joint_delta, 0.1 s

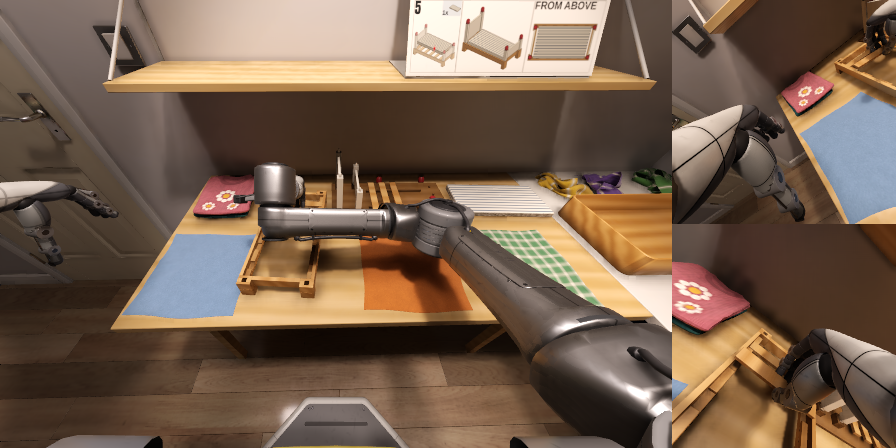R joints 70 13 -69 101 23 -101 89, 629 130 853, 17 -2 -99, 99 0 17, 17, tips 16 35 134, 25 68 135, 6 68 136, -12 65 131. L joints -13 74 38 138 76 -88 34, 432 496 960, 0 0 -100, -100 0 0, 104, tips 9 10 133, 25 -112 135, 6 -113 135, -11 -113 131. Torso joints 586. Base. Head 0 45. Camera 135 3 1287, 70 0 -71, 0 -100 0

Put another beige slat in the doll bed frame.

R500500497501495500501485t500517494i499491497m500494498r500499500 B500500500
